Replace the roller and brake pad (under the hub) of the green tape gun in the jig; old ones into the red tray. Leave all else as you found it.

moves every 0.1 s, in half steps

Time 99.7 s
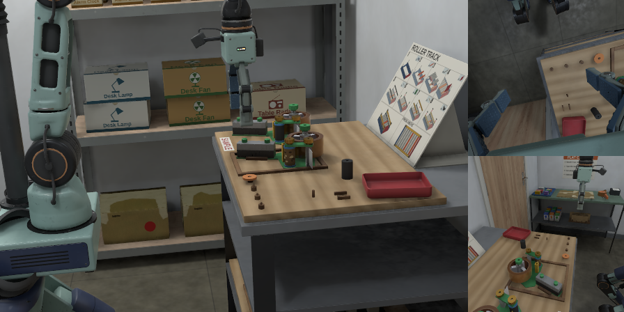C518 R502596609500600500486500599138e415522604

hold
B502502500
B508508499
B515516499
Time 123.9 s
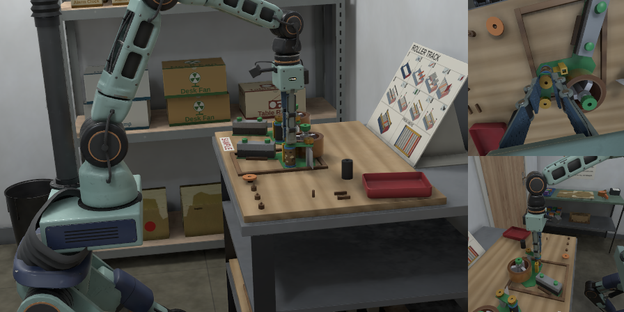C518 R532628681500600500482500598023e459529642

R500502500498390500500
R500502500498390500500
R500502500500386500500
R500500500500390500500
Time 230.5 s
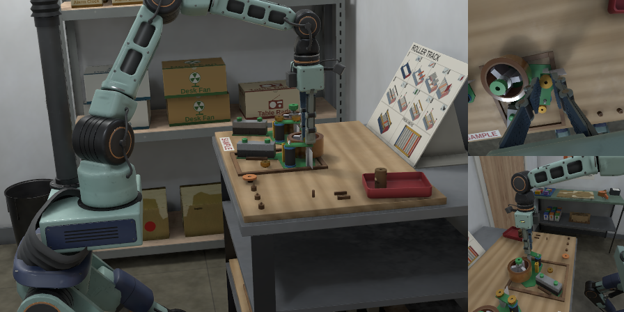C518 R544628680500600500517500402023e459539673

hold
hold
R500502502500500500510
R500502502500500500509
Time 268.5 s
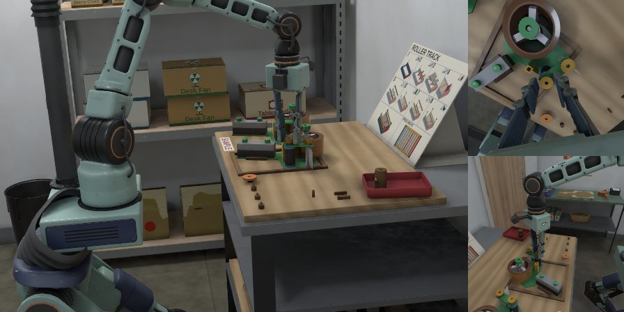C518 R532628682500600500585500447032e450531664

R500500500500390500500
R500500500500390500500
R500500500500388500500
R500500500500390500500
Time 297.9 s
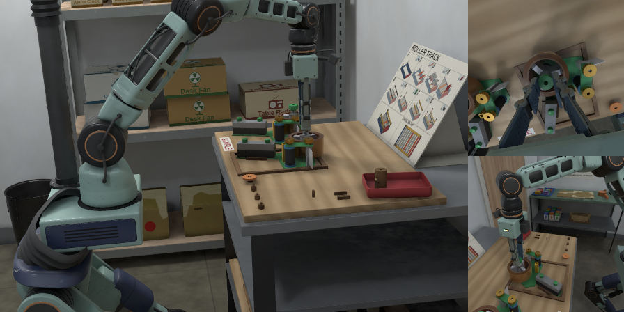C518 R544625701500600500515500401026e481542641

R500502500500388500500
R500502500500422500500
R500502500500466500500
hold
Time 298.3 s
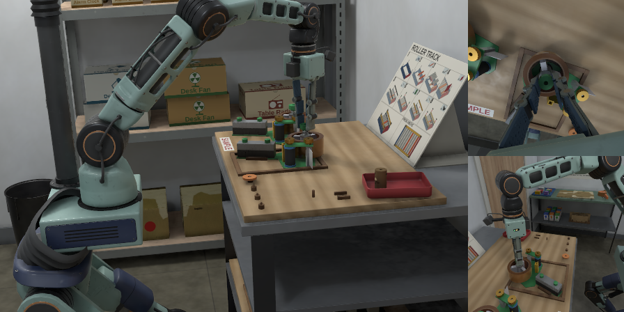C518 R544625701500600500566500425026e484544638

hold
R500502500500500500510
R500502500500500500509
hold
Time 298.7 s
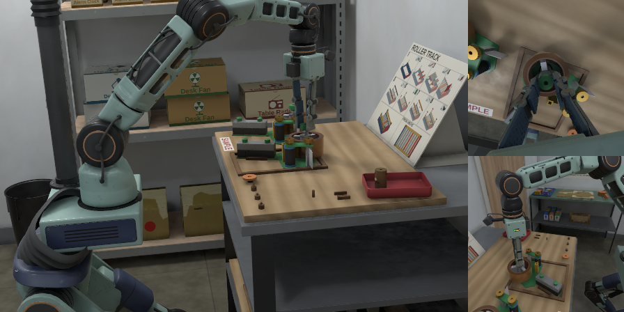C518 R544625701500600500567500425032e484544638

hold
R500498500500502500500
R500498500500534500500
R500500500500578500500
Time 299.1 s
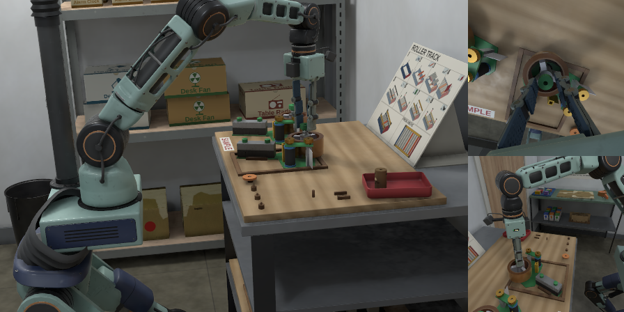C518 R544625701500600500559500419035e483544639

R500500500500604500500
R500500500500612500500
R500500500500614500500
R500500502500610500500
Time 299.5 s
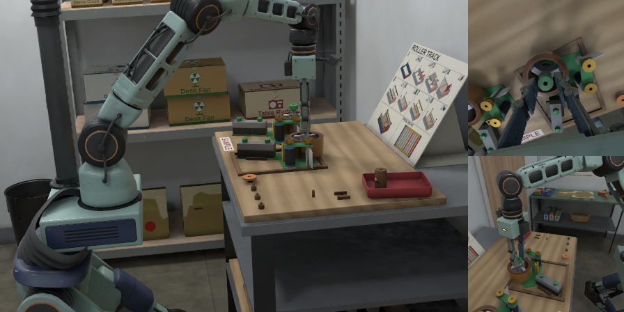C518 R544625701500600500492500400035e480541643

R500498500500610500500
R500498500500612500500
R500500500500610500500
R500500500500612500500
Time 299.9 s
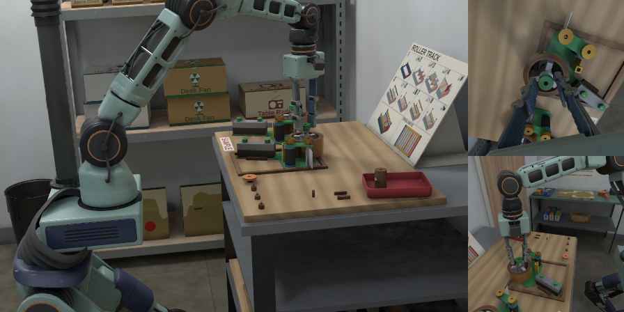C518 R545625701500600500415500447035e477540647

R500500500500612500500
R500500500502612500500
R500500500502610500500
R500500500500612500500
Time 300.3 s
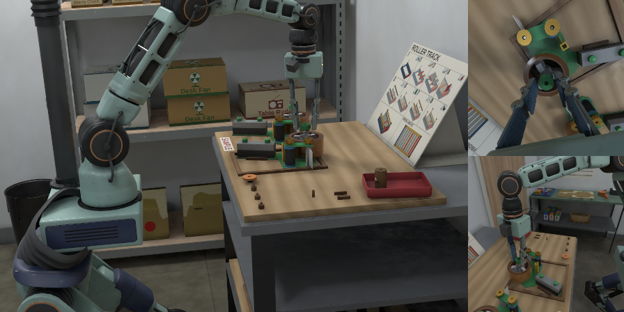C518 R545625701500600500404500528035e474538651

R500500500500610502500
R498500500500612502500
R500500500500612500500
R500500502500612500500
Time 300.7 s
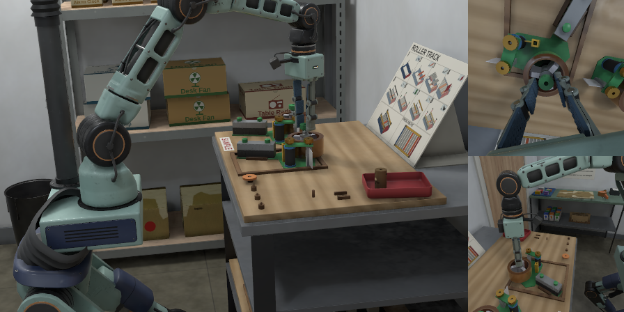C518 R544625701500600500456500590035e472538655

R500500500500612500500
R500500500500610500500
R500500500500610500500
R500500500500612500500
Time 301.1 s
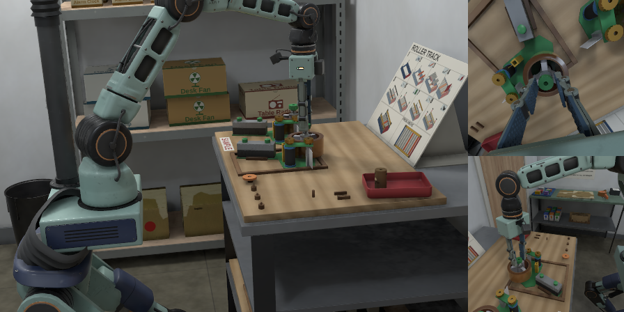C518 R545625701500600500537500593035e469538659

R500500500502612500500
R500500500502614500500
R500500500500612500500
R500500500500612502500
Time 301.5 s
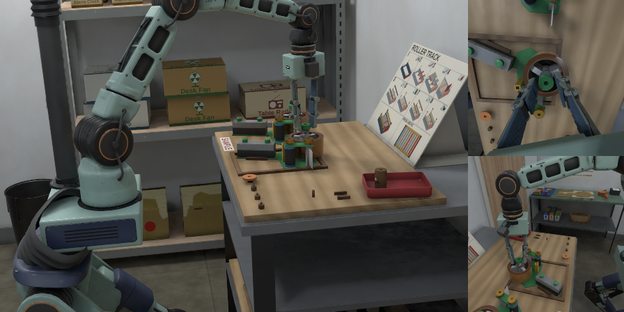C518 R545625701500600500594500534035e467538662

R500500500500610502500
R500500498500612500500
R500500500500610500500
R500500500500610500500
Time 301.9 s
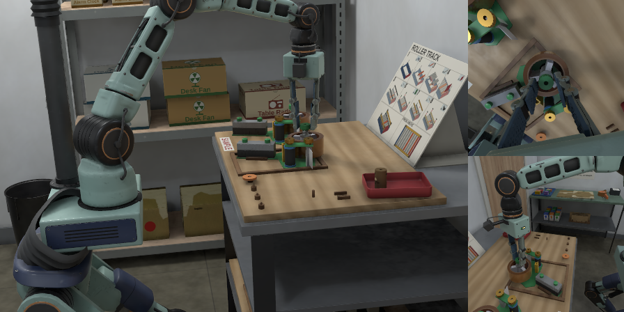C518 R544625701500600500588500453035e465539666

R500500500500578500500
R498500502500532500500
R500500500500506500500
R500500500500500500483
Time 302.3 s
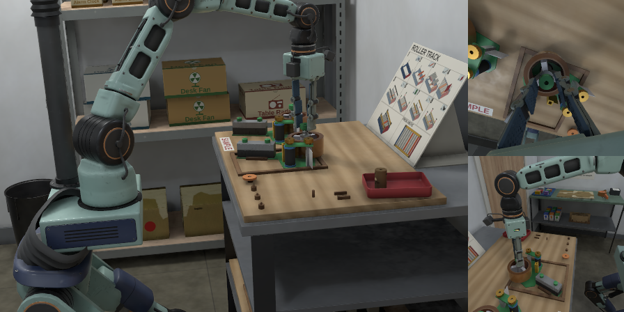C518 R544625701500600500567500426035e464539668

hold
hold
R500500500
hold
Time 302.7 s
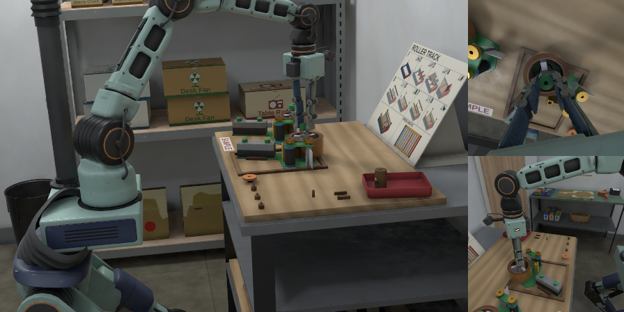C518 R544625701500600500567500426026e464539668

hold
R500500500500498500500
R500500500500466500500
R500500500500422500500
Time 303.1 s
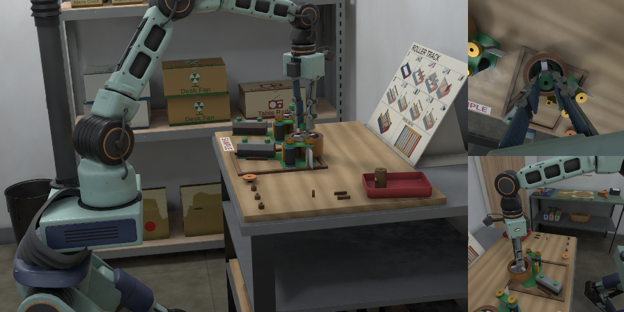C518 R544625701500600500569500428026e465539668

R500500500500396500500
R500500500500392498490
R500500500500388498500
R500500500500388498500
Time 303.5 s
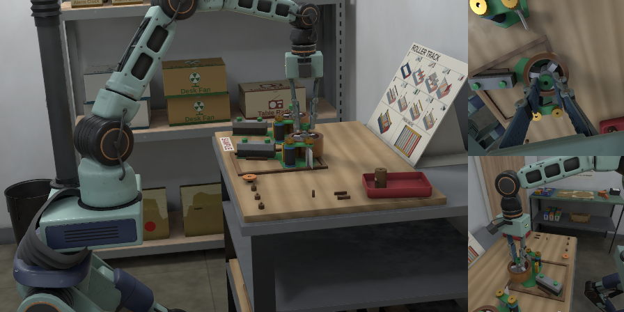C518 R544625701500600500600500507025e467538664

R500500500500390498500
R500500500500388498500
R500500500500388498500
R500500500500386498500
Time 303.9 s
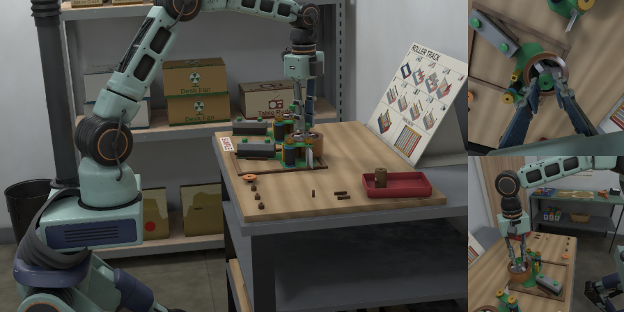C518 R545625701500600500562500578025e469538660

R500500500500388498500
R500500500500388500500
R500500500500388500500
R500500500500390500500
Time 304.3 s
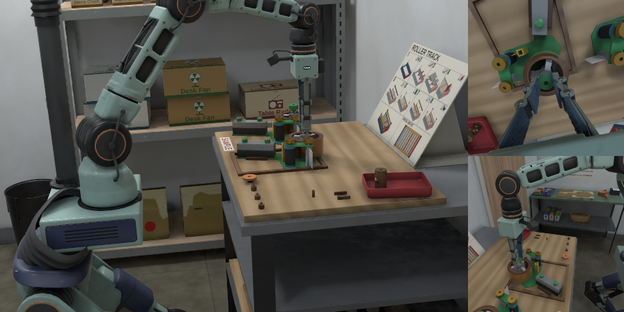C518 R545625701500600500483500599025e471538656

R500500500500390500500
R500500500500388500500
R500500498500388500500
R500500498500386500500
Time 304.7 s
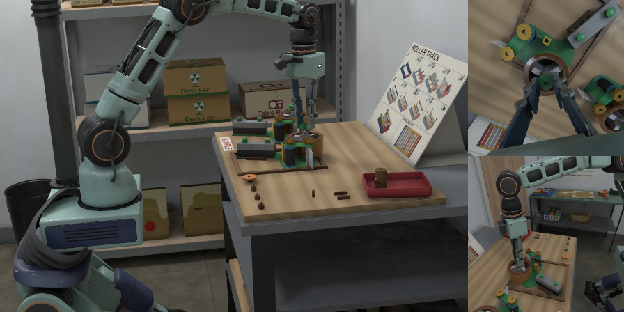C518 R544625701500600500416500554025e473539653

R500500498500388498500
R500500500500388498500
R500500500500390498500
R500500500500388498500
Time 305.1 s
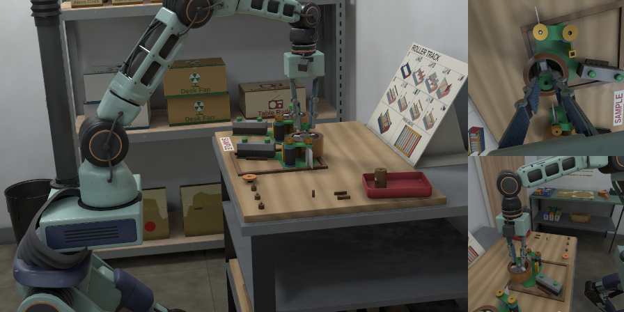C518 R544625701500600500401500484025e476539649

R500500500500388498500
R500500500500388498500e515508476
R500500500500388498500
R500500500500388500500
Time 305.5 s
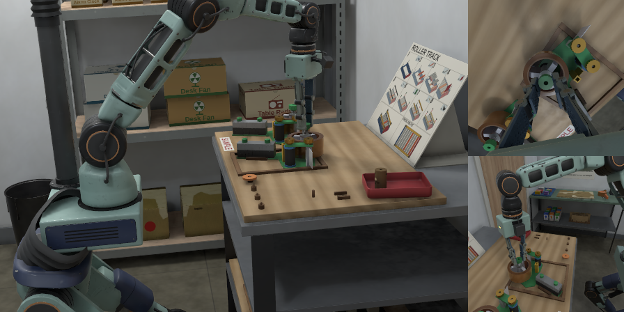C518 R544625701500600500455500411025e479541644

R500500500500388500500
R500500500500390500500
R500500500500390500500
R500500500500390500500
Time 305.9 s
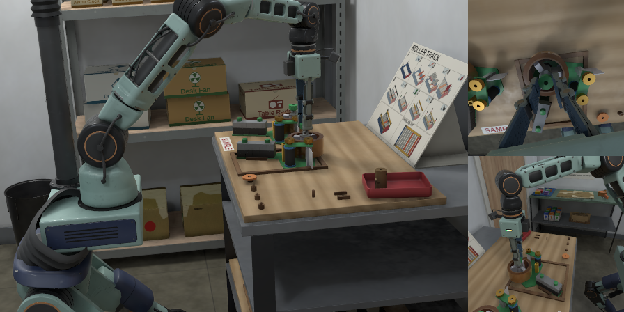C518 R544625701500600500536500407025e482543640

R500498500500420500500
R500494500500466500500
hold
hold
